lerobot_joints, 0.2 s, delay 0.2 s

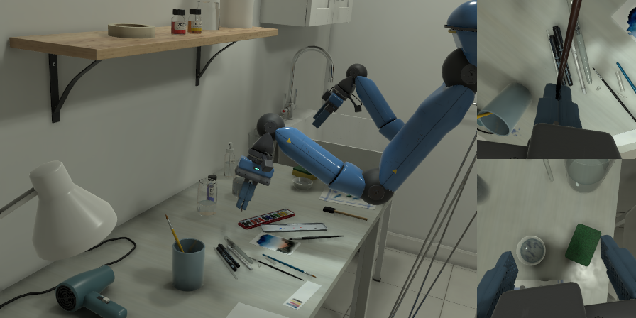R joints 14 21 116 17 -106 -22, 594 -278 245, 52 16 -84, 30 -96 0, 94. L joints 15 22 99 -14 -106 -83, 565 397 149, 17 29 -94, -86 -42 -28, 4. Torso joints 639. Camera -4 1603 716, 42 -85 -31, -89 -46 6
{"right_j1.pos": 14.0, "right_j2.pos": 20.9, "right_j3.pos": 115.5, "right_j4.pos": 17.3, "right_j5.pos": -106.5, "right_j6.pos": -21.8, "right_grip.pos": 100, "left_j1.pos": 14.7, "left_j2.pos": 21.9, "left_j3.pos": 98.6, "left_j4.pos": -14.2, "left_j5.pos": -105.9, "left_j6.pos": -82.9, "left_grip.pos": 4, "t1.pos": 639.0}

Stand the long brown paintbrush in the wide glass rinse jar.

{"right_j1.pos": 14.1, "right_j2.pos": 20.9, "right_j3.pos": 115.5, "right_j4.pos": 17.4, "right_j5.pos": -106.5, "right_j6.pos": -21.8, "right_grip.pos": 100, "left_j1.pos": 4.5, "left_j2.pos": 24.0, "left_j3.pos": 101.2, "left_j4.pos": -22.5, "left_j5.pos": -102.8, "left_j6.pos": -90.1, "left_grip.pos": 2, "t1.pos": 639.0}
